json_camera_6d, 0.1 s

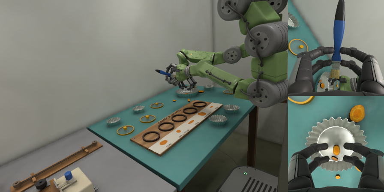R 324 -50 1228, 19 92 34, 62 15 -77, 34, tips 18 -25 131, 18 25 130, -18 25 130, -18 -25 130. L 148 -129 1017, -60 2 80, 9 -99 10, 10, tips 18 15 130, 18 -11 130, -18 -18 130, -18 19 130. Base. Camera 413, -15 -94 -30
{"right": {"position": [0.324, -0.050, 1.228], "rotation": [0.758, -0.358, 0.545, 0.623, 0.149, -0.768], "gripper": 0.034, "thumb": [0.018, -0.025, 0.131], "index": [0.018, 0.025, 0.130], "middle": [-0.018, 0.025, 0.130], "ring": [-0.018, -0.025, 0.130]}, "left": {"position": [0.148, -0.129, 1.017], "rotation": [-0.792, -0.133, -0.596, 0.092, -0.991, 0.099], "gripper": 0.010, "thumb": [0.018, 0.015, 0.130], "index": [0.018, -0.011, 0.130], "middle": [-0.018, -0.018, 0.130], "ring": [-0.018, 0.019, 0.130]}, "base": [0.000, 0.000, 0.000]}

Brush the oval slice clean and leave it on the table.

{"right": {"position": [0.329, -0.026, 1.236], "rotation": [0.757, -0.361, 0.544, 0.622, 0.146, -0.769], "gripper": 0.034, "thumb": [0.018, -0.025, 0.131], "index": [0.018, 0.026, 0.130], "middle": [-0.018, 0.026, 0.130], "ring": [-0.018, -0.026, 0.130]}, "left": {"position": [0.148, -0.129, 1.017], "rotation": [-0.792, -0.132, -0.596, 0.092, -0.991, 0.098], "gripper": 0.000, "thumb": [0.018, 0.010, 0.127], "index": [0.015, -0.001, 0.124], "middle": [-0.021, -0.010, 0.126], "ring": [-0.021, 0.009, 0.126]}, "base": [0.000, 0.000, 0.000]}
